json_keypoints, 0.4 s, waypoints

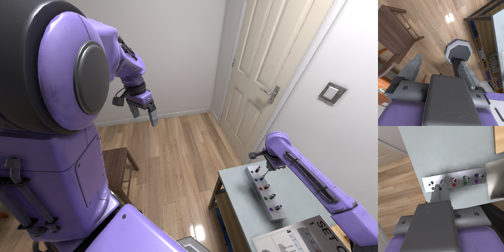R 600 -142 187, 19 -25 -95, -79 -61 0, 4. L 382 411 422, 0 0 -100, 0 -100 0, 94. Base. Camera 122 42 759, 63 37 -68, 51 -86 0
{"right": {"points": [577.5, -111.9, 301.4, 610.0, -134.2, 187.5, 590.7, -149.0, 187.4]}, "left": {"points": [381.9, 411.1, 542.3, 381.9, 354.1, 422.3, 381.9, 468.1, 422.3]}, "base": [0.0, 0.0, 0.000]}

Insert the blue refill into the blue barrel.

{"right": {"points": [577.8, -111.9, 281.4, 609.0, -135.3, 167.4, 592.7, -147.7, 167.4]}, "left": {"points": [381.7, 411.1, 542.4, 381.7, 354.0, 422.5, 381.7, 468.0, 422.4]}, "base": [0.2, 0.0, 0.000]}
